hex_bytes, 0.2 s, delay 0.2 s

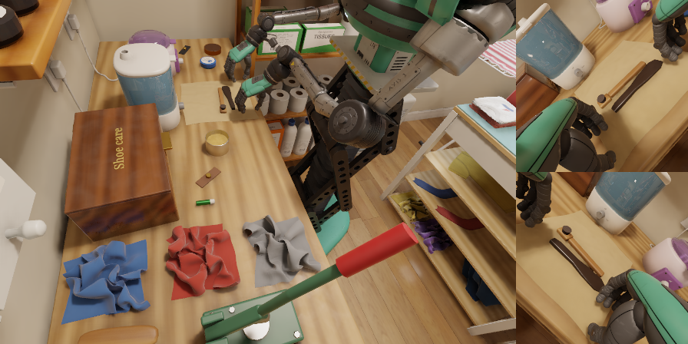R -20 581 951, 1 100 1, -90 1 -44, 32, tips 15 23 124, 21 70 125, 4 70 126, -13 71 122, -27 73 109. L 28 573 759, 0 100 0, 100 0 2, 31, tips 15 -24 124, 21 -70 125, 4 -70 125, -12 -71 122, -27 -73 109. Base. Camera 614, 7 78 63, 100 -10 0

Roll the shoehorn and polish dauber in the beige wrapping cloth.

800800800800800800AB68008008008008008008008008008008008008008008007FE812835800800800AC0800800800800800800800800800800800800800800800800800800
